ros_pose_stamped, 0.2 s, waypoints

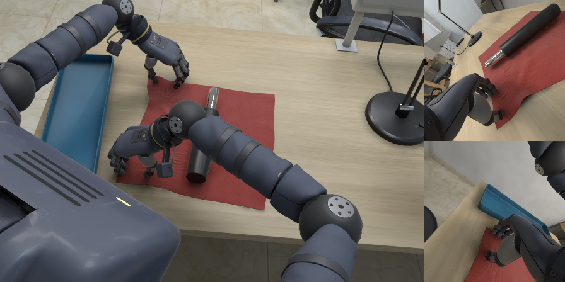R 396 205 16, -1 3 -100, -37 93 3, 40, tips 15 19 124, 21 74 126, 4 74 126, -12 75 121, -27 77 109. L 658 304 16, 1 -3 -100, -37 93 -3, 40, tips 15 -19 124, 21 -74 125, 4 -74 125, -12 -75 122, -28 -76 110. Camera 30 -152 821, 53 26 -81, 52 -85 7
right_pose: {position: {x: 0.3959, y: 0.2052, z: 0.0160}, orientation: {x: 0.188, y: -0.982, z: -0.017, w: 0.004}}
right_gripper: {position: 0.0400}
right_thumb: {thumb_x: 0.0150, thumb_y: 0.0192, thumb_z: 0.1242}
right_index: {index_x: 0.0209, index_y: 0.0744, index_z: 0.1257}
right_middle: {middle_x: 0.0040, middle_y: 0.0740, middle_z: 0.1257}
right_ring: {ring_x: -0.0125, ring_y: 0.0747, ring_z: 0.1214}
right_little: {little_x: -0.0273, little_y: 0.0772, little_z: 0.1090}
left_pose: {position: {x: 0.6576, y: 0.3041, z: 0.0156}, orientation: {x: -0.190, y: 0.982, z: -0.017, w: 0.004}}
left_gripper: {position: 0.0396}
left_thumb: {thumb_x: 0.0151, thumb_y: -0.0193, thumb_z: 0.1241}
left_index: {index_x: 0.0206, index_y: -0.0738, index_z: 0.1254}
left_middle: {middle_x: 0.0039, middle_y: -0.0741, middle_z: 0.1255}
left_ring: {ring_x: -0.0123, ring_y: -0.0751, ring_z: 0.1215}
left_little: {little_x: -0.0277, little_y: -0.0764, little_z: 0.1095}

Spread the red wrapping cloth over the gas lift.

right_pose: {position: {x: 0.3965, y: 0.2049, z: 0.0138}, orientation: {x: 0.188, y: -0.982, z: -0.018, w: 0.005}}
right_gripper: {position: 0.0397}
right_thumb: {thumb_x: 0.0145, thumb_y: 0.0203, thumb_z: 0.1242}
right_index: {index_x: 0.0209, index_y: 0.0734, index_z: 0.1252}
right_middle: {middle_x: 0.0040, middle_y: 0.0741, middle_z: 0.1257}
right_ring: {ring_x: -0.0124, ring_y: 0.0713, ring_z: 0.1214}
right_little: {little_x: -0.0273, little_y: 0.0737, little_z: 0.1090}
left_pose: {position: {x: 0.6577, y: 0.3041, z: 0.0114}, orientation: {x: -0.190, y: 0.982, z: -0.017, w: 0.002}}
left_gripper: {position: 0.0394}
left_thumb: {thumb_x: 0.0151, thumb_y: -0.0208, thumb_z: 0.1242}
left_index: {index_x: 0.0206, index_y: -0.0739, index_z: 0.1253}
left_ring: {ring_x: -0.0123, ring_y: -0.0717, ring_z: 0.1215}
left_little: {little_x: -0.0277, little_y: -0.0735, little_z: 0.1095}
